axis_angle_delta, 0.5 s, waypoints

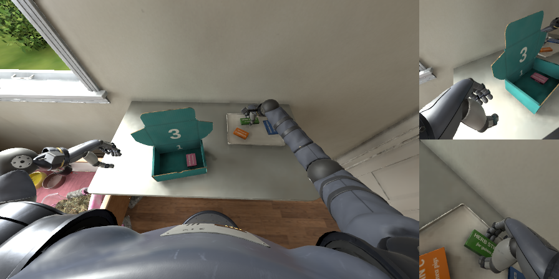R 684 -178 869, 1 0 -100, 98 18 1, 40, tips 15 17 125, 24 71 126, 6 71 126, -10 40 66, -21 39 60. L 322 392 994, -2 -40 -92, -100 4 0, 34, tips 15 -22 124, 21 -71 126, 4 -71 125, -12 -72 122, -27 -74 109. Base. Head 5 56. Camera 120 6 1483, 55 5 -83, 8 -100 0

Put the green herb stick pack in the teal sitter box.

right position: 0.0 0.0 -0.1; rotation: 0.01 -1.00 -0.08 0.1; gripper: 2.2; thumb: 0.1 2.0 -0.4; index: -0.1 -0.8 -0.2; middle: 0.0 -0.8 -0.3; ring: 0.0 0.0 -0.3; little: 0.1 0.0 -0.3
left position: 0.0 0.0 0.0; gripper: 3.4; thumb: 0.0 0.0 0.0; index: 0.0 0.0 0.0; ring: 0.0 0.0 0.1; little: 0.0 0.0 0.0
base: 0.0 0.0 0.0
head: 0.1 0.0
